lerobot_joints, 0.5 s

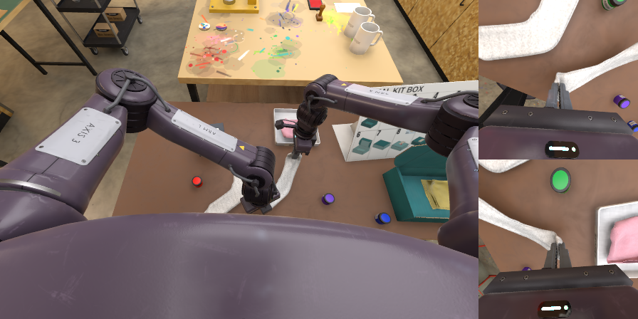R joints 75 33 -103 75 -72 -1 47, 481 -195 80, -15 1 -99, 99 -6 -15, 4. L joints 76 3 -117 104 -58 -26 36, 286 -66 77, 8 -14 -99, 48 -86 16, 4. Torso joints 831. Base. Camera 120 1 742, 45 2 -89, 5 -100 0
{"right_j1.pos": 75.1, "right_j2.pos": 32.6, "right_j3.pos": -103.4, "right_j4.pos": 75.4, "right_j5.pos": -71.8, "right_j6.pos": -0.7, "right_j7.pos": 46.8, "right_grip.pos": 4, "left_j1.pos": 76.3, "left_j2.pos": 2.6, "left_j3.pos": -117.5, "left_j4.pos": 104.0, "left_j5.pos": -57.8, "left_j6.pos": -25.9, "left_j7.pos": 36.2, "left_grip.pos": 3, "t1.pos": 831.2, "forward.pos": 0.0, "left.pos": 0.0, "turn_left.pos": 0.0}

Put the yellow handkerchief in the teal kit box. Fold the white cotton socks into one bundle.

{"right_j1.pos": 83.5, "right_j2.pos": 28.5, "right_j3.pos": -110.9, "right_j4.pos": 78.6, "right_j5.pos": -71.4, "right_j6.pos": 7.2, "right_j7.pos": 53.0, "right_grip.pos": 6, "left_j1.pos": 79.2, "left_j2.pos": 8.1, "left_j3.pos": -116.0, "left_j4.pos": 113.5, "left_j5.pos": -59.7, "left_j6.pos": -28.1, "left_j7.pos": 41.2, "left_grip.pos": 6, "t1.pos": 829.9, "forward.pos": 0.0, "left.pos": 0.0, "turn_left.pos": 0.0}
